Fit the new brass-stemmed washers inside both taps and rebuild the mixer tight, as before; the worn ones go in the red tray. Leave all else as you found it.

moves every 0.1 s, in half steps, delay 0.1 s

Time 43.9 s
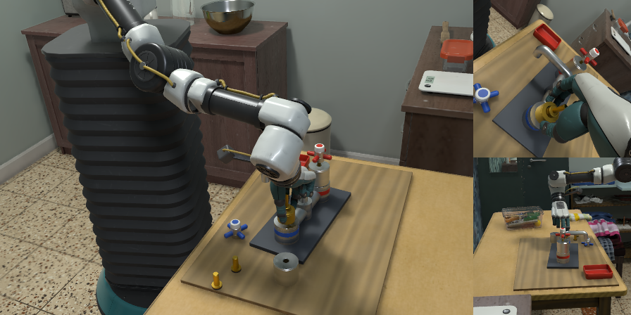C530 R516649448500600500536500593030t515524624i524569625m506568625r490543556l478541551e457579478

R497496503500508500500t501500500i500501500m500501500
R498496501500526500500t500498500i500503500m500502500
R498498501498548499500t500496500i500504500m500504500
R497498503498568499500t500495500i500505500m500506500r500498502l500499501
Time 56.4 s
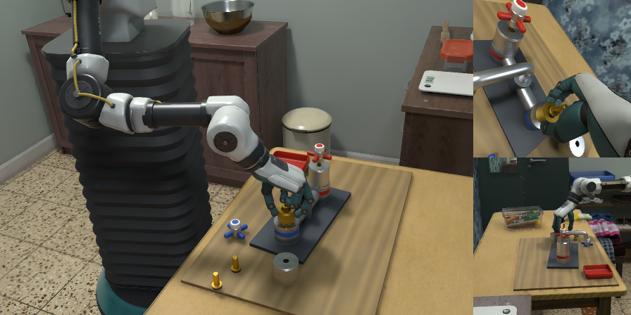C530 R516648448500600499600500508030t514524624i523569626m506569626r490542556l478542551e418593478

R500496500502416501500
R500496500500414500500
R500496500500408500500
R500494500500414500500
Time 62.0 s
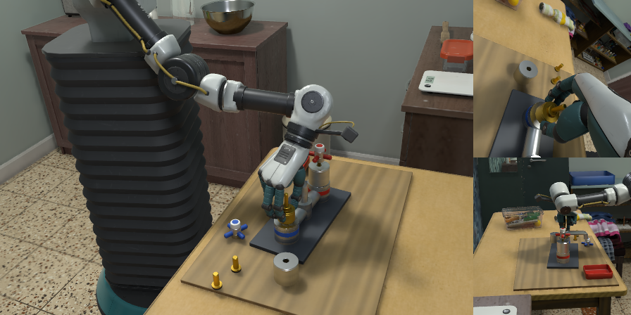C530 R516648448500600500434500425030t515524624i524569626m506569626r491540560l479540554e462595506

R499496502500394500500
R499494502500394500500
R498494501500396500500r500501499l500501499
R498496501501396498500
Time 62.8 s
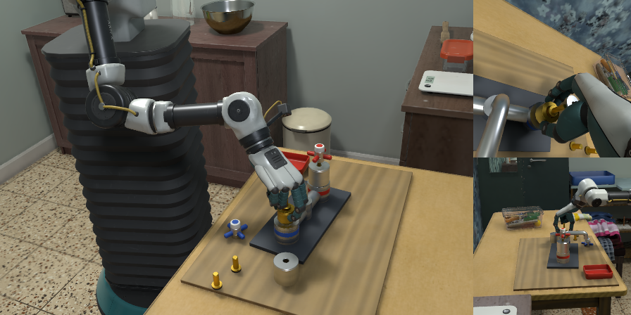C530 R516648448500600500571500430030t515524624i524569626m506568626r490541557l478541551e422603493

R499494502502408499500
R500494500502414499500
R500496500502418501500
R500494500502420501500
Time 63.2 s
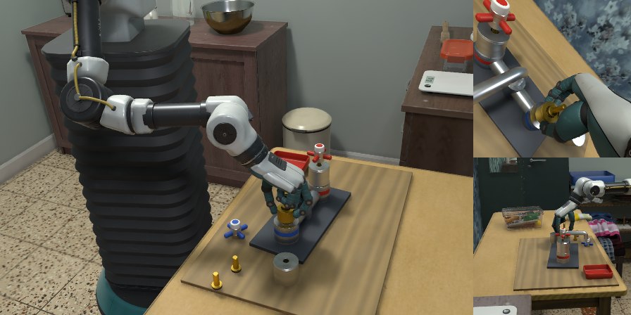C530 R516648448500600499599500490030t515524625i524569626m506568626r490542556l478541551e417594480

R498494499502418501500
R498494499500416500500
R500496500500412500500
R499496502500408500500
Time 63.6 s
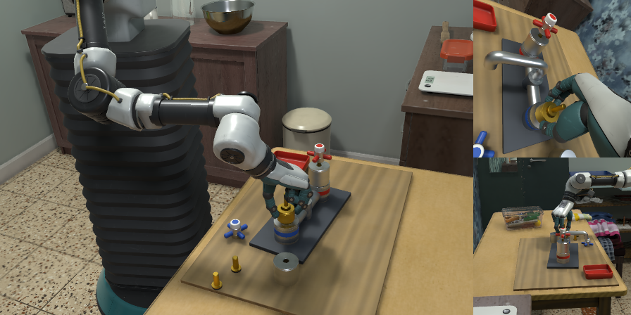C530 R516648448500600500589501547030t516524625i524569626m506569626r490542556l478541551e427588474

R499494502500414500500
R499494502500426500500
R499492504500446500500
R496490505499472502500
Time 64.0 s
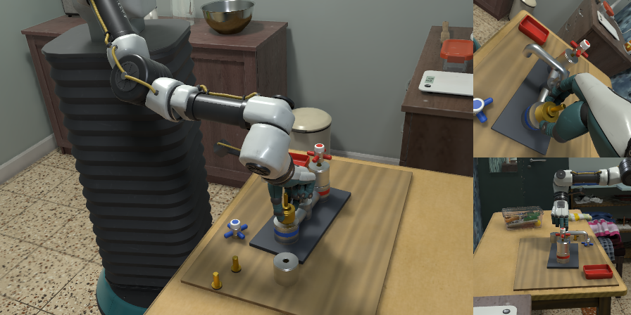C530 R516648448501600500547500588030t516524625i524569626m506568626r490542556l478541551e450582477

R497490503
R495492503
hold
R497496503500500500500
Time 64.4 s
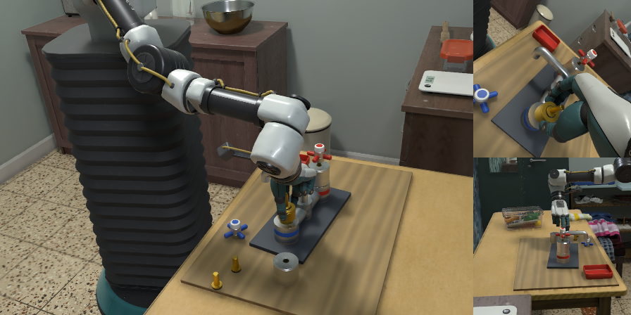C530 R516647448500600500536500593030t516524625i524569626m506568626r490542556l478541551e456579478

R497496503
hold
hold
R497492503t500515496r499501500
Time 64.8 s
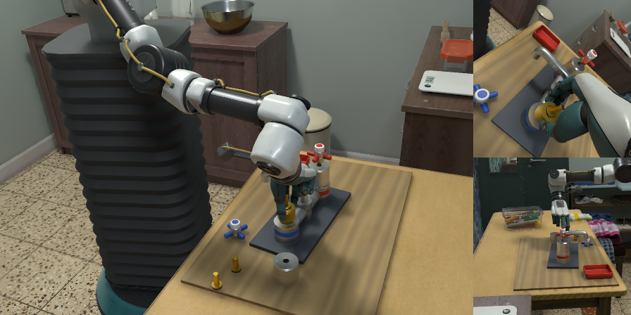C530 R516647448500600500536500593030t516524625i524569626m506568626r490542556l478541551e456579478

R497486503
R497476503
R497468503
R497456503500506500500
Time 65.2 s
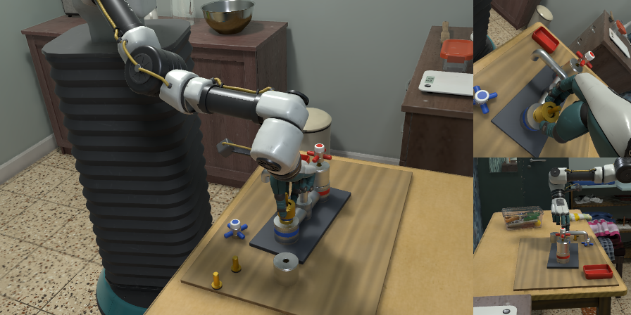C530 R516644448500600500536500593030t515524624i524569626m506568626r490543556l478541551e455579477

R498448501500512500500
R498444501500520500500
R496446505500526500500
R494448519500528500500
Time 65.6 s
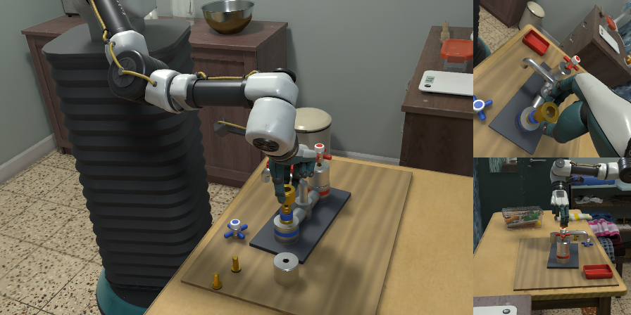C530 R516635448500600500546500589030t515524624i524569626m506568626r490543556l478541551e447581474

R491454537500528500500
R486470569500528500500
R482490597500530500500
R479502615501530498500
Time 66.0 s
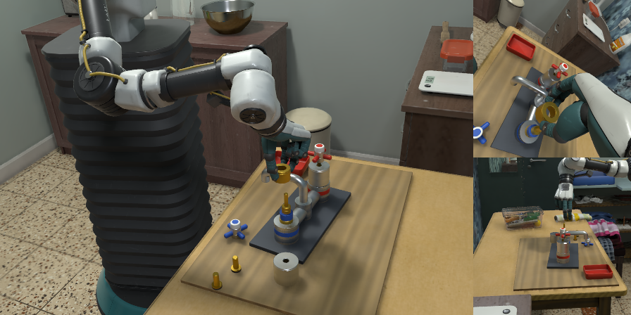C530 R514628458499600499563501578030t515524624i524569626m506568626r490543556l478541551e431582469

R479502617502528499500
R479504615502528499500
R482508613502528501500
R483522610500528500500
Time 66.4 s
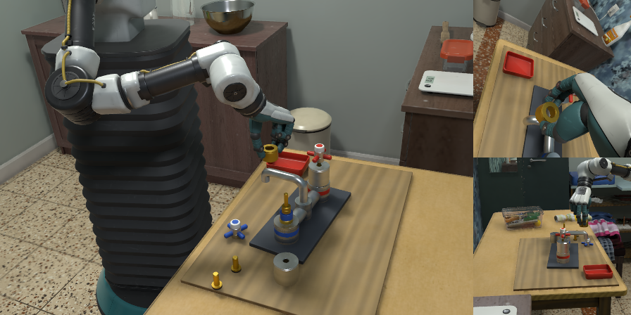C530 R509629481500600500578500563030t515524624i524569626m506568626r490543556l478541551e415587472

R484538599500528500500
R488566571500528500500
R493588540500528500500
R497596516500528500500
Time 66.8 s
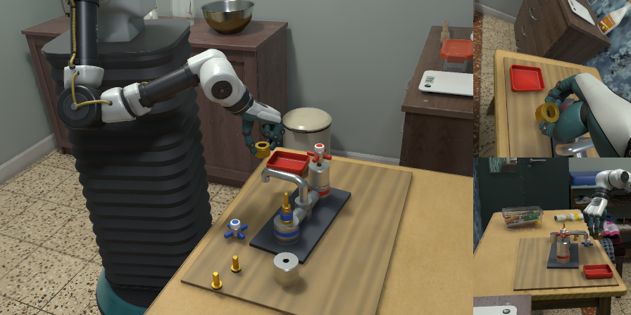C530 R506640499500600500589500546030t515524624i524569626m506568626r490543556l478541551e409603494

R499590504500528500500
R500570500500524500500
R500550500498518499500
R501532502498510499500
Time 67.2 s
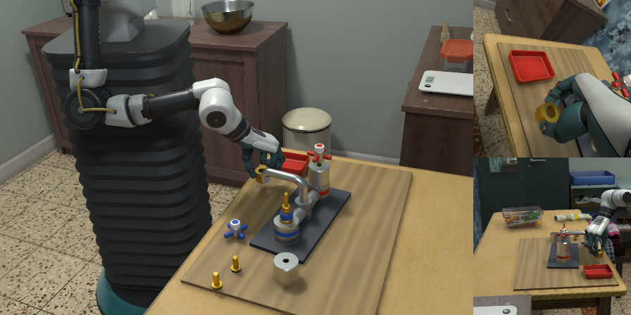C530 R506658500500600501596500528030t515524624i524569626m506568626r490543556l478541551e406610510

R501522502
R502512501
R502508501
hold
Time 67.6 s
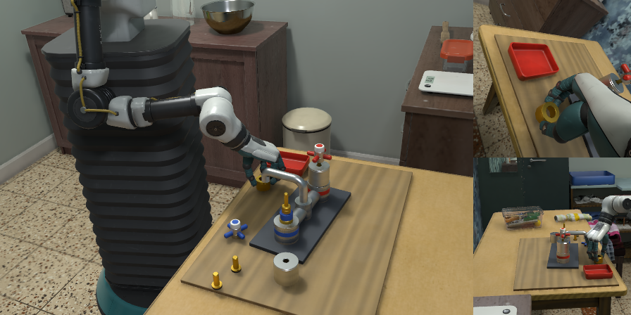C530 R506663500500600500597500526030t515524624i524569626m506568626r490543556l478541551e407610513

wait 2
Rt501508498i499494499m500497499
R499496502t500501500i500499500m500499500
R499494502t500498500i500502500m500502500
R499492502t500497500i500504500m500504500
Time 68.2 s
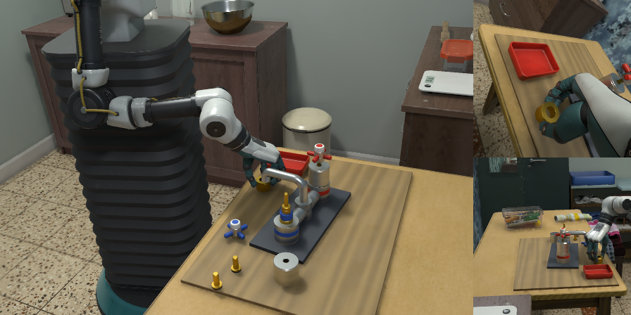C530 R506663500500600500597500526032t515522625i525569626m506569626r490543556l478541551e407611513

R499484502t500493500i500510500m500509500r500499502l500499501
R500472500500502500500i499507500m500507500l500499503
R502450501500504500500t500497500i499504499r500498506l501498506
R501432502500508500500i499500499m500500499r500499504
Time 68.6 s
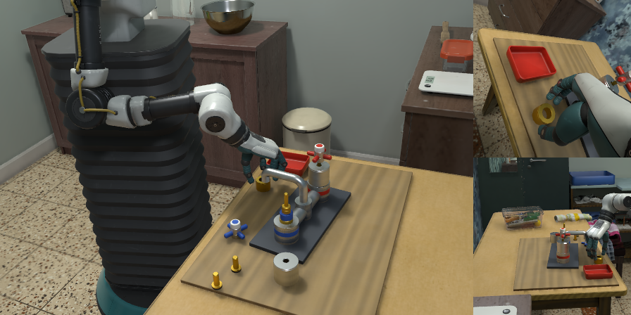C530 R506659500500600500597500525047t515516625i524578626m506577626r490542558l478540553e406610512

R501412502500516500500t500501500
R501402496499522502500i500499500r500500502l500500502
R505408474499524502500
R511424449500524500500r500500502l500500502
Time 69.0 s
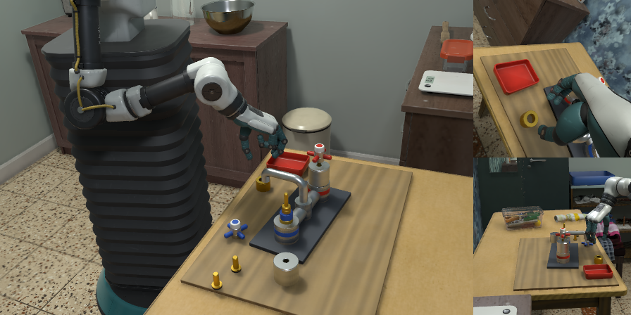C530 R506641499500600500599500513045t515516625i523577625m506576625r490541563l478539557e406610510

R516446423500526500500r500500502
R516468409500526500500
R518484401500526500500r500500502l501500501
R518490401500526500500r500499501
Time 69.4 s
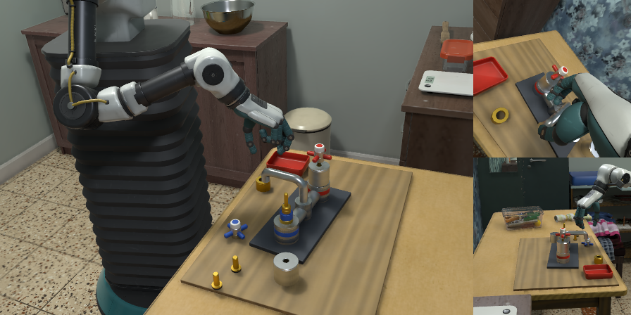C530 R509631482500600500600500494045t515516625i524577625m506576625r490541565l478539559e407603493

R520490402500526500500
R518492403498526499500
R518492409498524499500
R515494419498524499500
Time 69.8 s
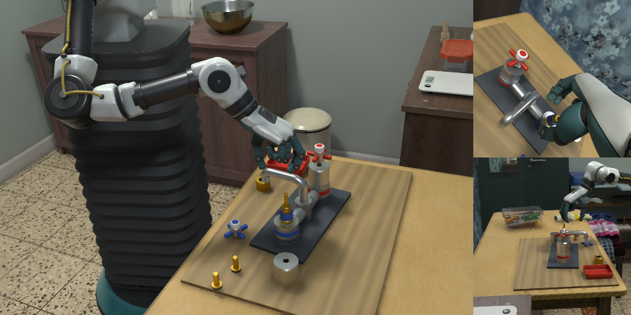C530 R513630461500600500597500476045t515516625i524577625m506576625r490540566l479539560e410593479

R512494437500518500500
R506496456500512500500
R505494476
R502496494
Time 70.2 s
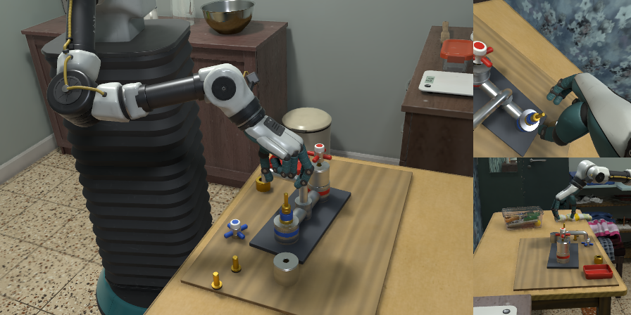C530 R515629449500600501593500465045t515516625i524577625m506576625r490540566l479539560e414590475

hold
hold
hold
R501512502t500505500i500496500m500496500
R501530502t500505499i500498500m500498500
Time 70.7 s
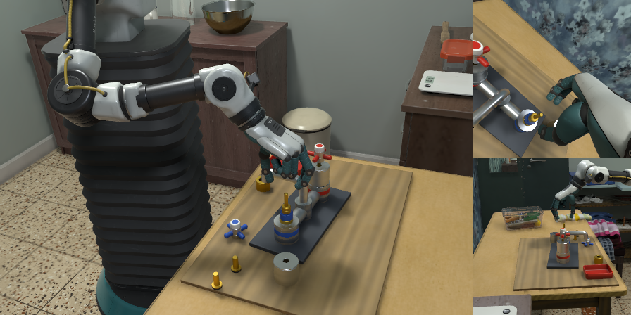C530 R515630448500600500594500465045t515517625i524576625m506576625r490540566l479539560e414589474

R501550502t500504500i500497500m500497500
R499566502t500504500i500498500
R499566502t500499500i501500500m500501500
R499556502t500499500i500499500m500500501
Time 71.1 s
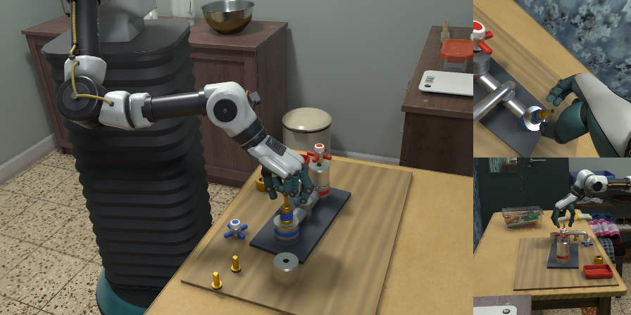C530 R515642448500600501594500465035t515522624i524573625m506573625r490540566l479539560e416594480

R499538502
R499524502m500499500
R501510502
hold
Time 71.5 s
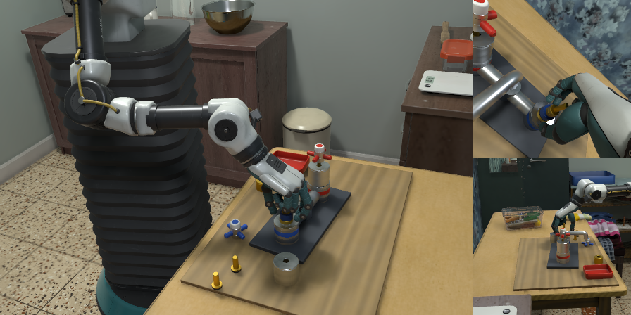C530 R516649448500600501594500465037t515521624i524572625m506573625r490540566l479539560e417598485

Ri500501500
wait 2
Rt500505500i500495500m500495500
Ri500495500
Ri500495500m500495500
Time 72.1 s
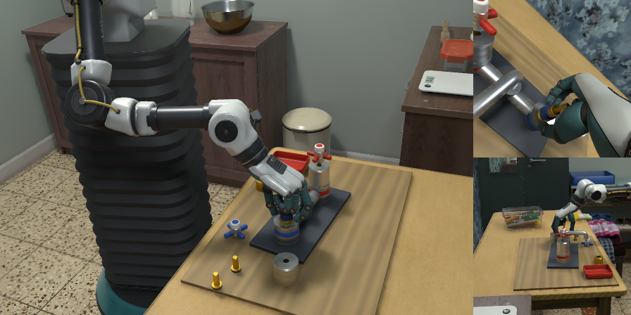C530 R516650448500600500594500465032t515523624i524570625m506570625r490540566l479539560e418598485

Rt500504500i500495500m500495500
Rt500504500i500495500m500495500
Rt500504500i500495500m500495500
Rt500499500i500497500m500498500
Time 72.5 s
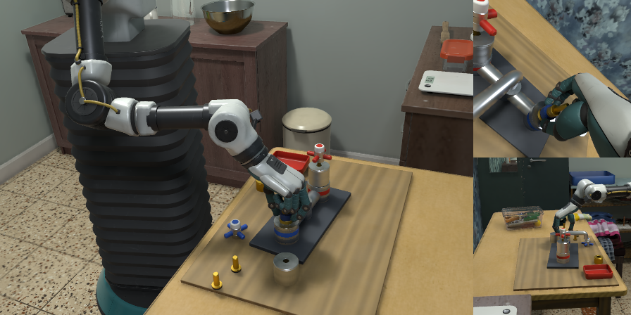C530 R516650448500600500594500465022t515527625i524565626m506565625r490540566l479539560e418598485

Rt500504499i500498499m500499499
Rt501509497i499497498m500497498r500501498l500500498
Rt501513497i499496499m500496498r500500497l501500497
R499492502i499495499r500500497
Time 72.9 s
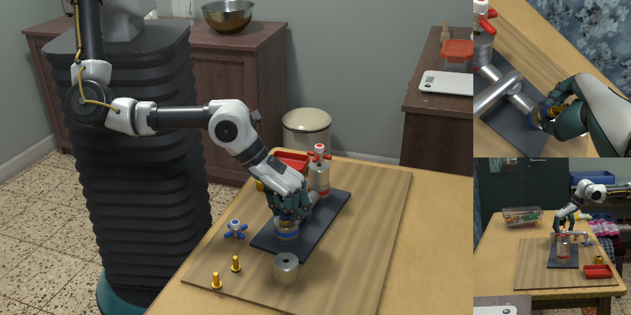C530 R516650448500600500594500465020t515528624i524564625m506564625r490540565l479539558e418598485

R499484502r500500497l501501497
R499474502i499493498m500495498r500500497
R499464502498502499500r500500497l500500498
R495456509498506499500i499494498r500501497l500500498
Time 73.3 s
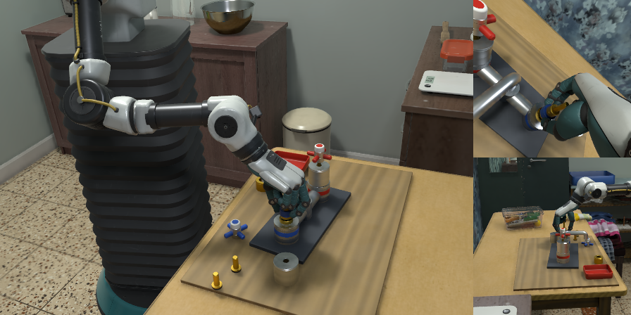C530 R516646448500600500593500464020t516529624i524564625m506564625r490540561l479540555e417598484

R486456521500510500500
R472474540502514501500r500501497l500501498
R456508560500516500500
R445538576499516502500
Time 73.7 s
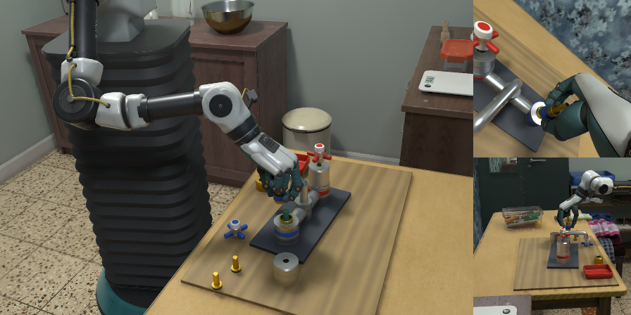C530 R512640454500600500590500457020t515529624i523564625m506563625r490541558l478540553e412596482

R442552579500516500500r500501499l500501499
R451556569500518500500
R461560555500518500500
R474556538500514500500r500501499
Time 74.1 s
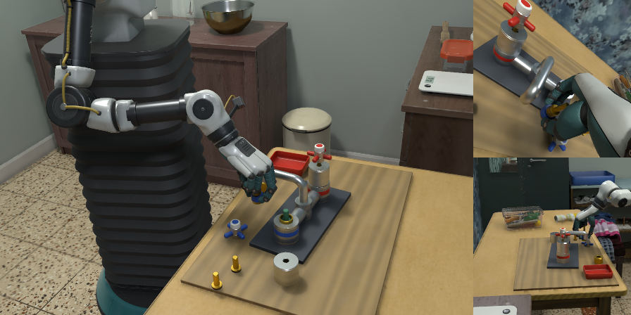C530 R500652468501600500584499446020t515529624i523564625m506563625r490542557l478541551e402604497

R486546521499510502500
R495534509499508502500
R499524504
R501516502
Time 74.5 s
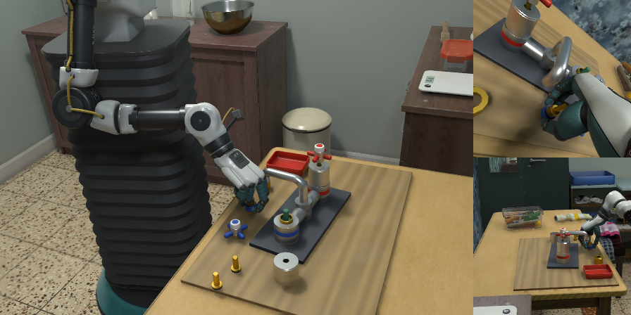C530 R497661472500600500580500440020t515529624i523564625m506563625r490543556l478541551e400608508

R501510502
R501504502
hold
hold
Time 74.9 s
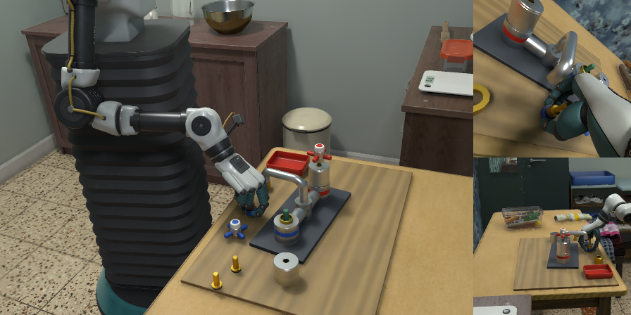C530 R497664472500600500580500440020t515529624i523564625m506563625r490543556l478541551e401609509

hold
R500498500
hold
R502498501
hold
